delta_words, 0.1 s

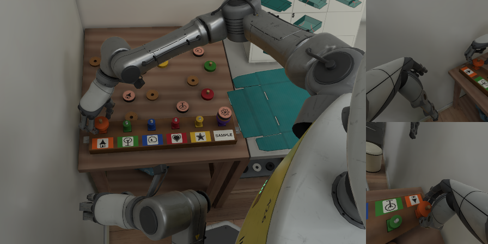R -185 872 507, -1 100 0, -66 0 -75, 42, tips 14 21 134, 26 79 136, 6 80 135, -11 43 71. L -106 792 242, -3 94 35, 100 2 4, 104, tips 9 10 133, 25 -112 135, 6 -113 135, -11 -113 131. Base. Camera 1718, 6 86 51, 100 -7 0

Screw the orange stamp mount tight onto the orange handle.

R right 1 down 1 cw 7 close 17t501502500i500497500m500497500r500500499 L right 0 B500500500
